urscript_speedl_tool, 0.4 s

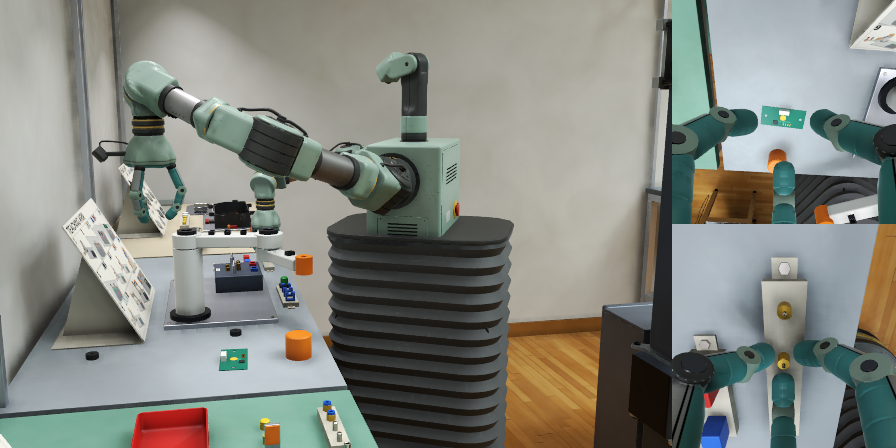R -224 507 2211, 0 100 0, 94 0 -33, 18, tips 0 -16 145, 15 8 146, -15 8 146. L -351 224 1347, 0 100 0, -70 0 71, 45, tips 0 30 147, 26 -15 146, -26 -15 146. Base. Camera 522, 0 18 98, 100 1 0

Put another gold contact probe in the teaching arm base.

speedl(in_tool([0.000, 0.000, 0.000, 0.00, 0.00, 0.00]), a=5) # right
rq_move(242) # right
set_thumb([0.000, 0.015, 0.000]) # right
set_index([-0.016, -0.008, 0.000]) # right
set_middle([0.016, -0.007, 0.000]) # right
speedl(in_tool([0.000, 0.000, 0.000, 0.00, 0.00, 0.00]), a=5) # left
rq_move(174) # left
set_thumb([0.000, 0.000, 0.000]) # left
set_index([0.000, 0.000, 0.000]) # left
set_middle([0.000, 0.000, 0.000]) # left
set_base([0.000, 0.000, 0.000])
